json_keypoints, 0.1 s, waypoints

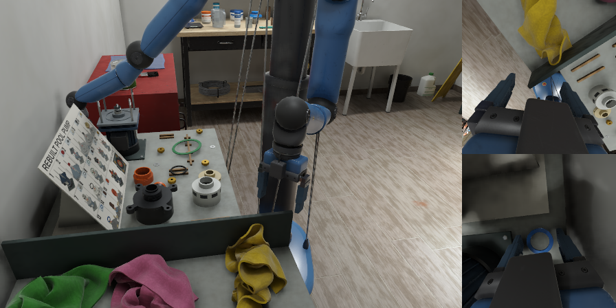R 418 -579 16, 23 26 -94, 76 -65 0, 70. L 408 265 193, 12 2 -99, 0 -100 -2, 94. Base. Camera 1044 562 724, -71 -50 -50, -58 81 1
{"right": {"points": [391.0, -611.0, 128.7, 383.9, -550.3, 16.1, 452.0, -608.5, 16.1]}, "left": {"points": [394.6, 262.9, 311.9, 408.4, 208.2, 191.6, 408.5, 322.2, 193.8]}, "base": [0.0, 0.0, 0.000]}

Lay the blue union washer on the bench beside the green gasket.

{"right": {"points": [390.9, -611.1, 126.6, 391.6, -557.0, 14.1, 443.8, -601.9, 13.9]}, "left": {"points": [395.0, 262.7, 312.2, 408.8, 208.1, 191.9, 408.9, 322.1, 194.2]}, "base": [0.1, -0.2, 0.000]}
